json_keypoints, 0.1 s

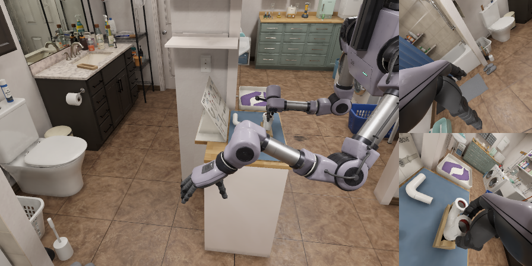R 315 -391 161, 1 0 -100, -28 -96 0, 47, tips 14 15 124, 23 76 126, 5 78 125, -12 42 56, -28 39 51. L 593 425 331, 0 0 -100, -100 0 0, 96, tips 15 12 123, 26 -105 124, 5 -106 125, -16 -106 122, -40 -102 103. Base. Camera 522 996 919, 12 -83 -54, -99 -14 -2
{"right": {"points": [313.0, -391.5, 281.1, 323.8, -359.3, 161.3, 305.3, -423.6, 161.0], "thumb": [14.0, 15.1, 124.2], "index": [23.1, 76.0, 125.5], "middle": [5.0, 78.0, 125.1], "ring": [-11.7, 42.1, 56.3], "little": [-27.6, 39.5, 51.1]}, "left": {"points": [592.6, 424.8, 450.8, 534.7, 424.9, 330.7, 650.7, 424.9, 330.8], "thumb": [15.0, 12.0, 123.1], "index": [25.9, -105.5, 124.4], "middle": [5.0, -106.2, 125.3], "ring": [-16.1, -106.4, 121.7], "little": [-39.7, -102.1, 103.2]}, "base": [0.0, 0.0, 0.000]}

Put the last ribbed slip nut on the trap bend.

{"right": {"points": [313.1, -391.5, 281.1, 326.0, -368.1, 161.2, 301.0, -414.9, 161.1], "thumb": [14.5, 18.5, 123.7], "index": [23.1, 75.0, 125.0], "middle": [5.0, 76.5, 124.6], "ring": [-11.6, 42.6, 55.8], "little": [-27.6, 39.6, 51.0]}, "left": {"points": [592.6, 425.0, 450.6, 534.6, 425.0, 330.6, 650.6, 425.0, 330.6], "thumb": [15.0, 11.9, 123.1], "index": [25.9, -105.4, 124.4]}}
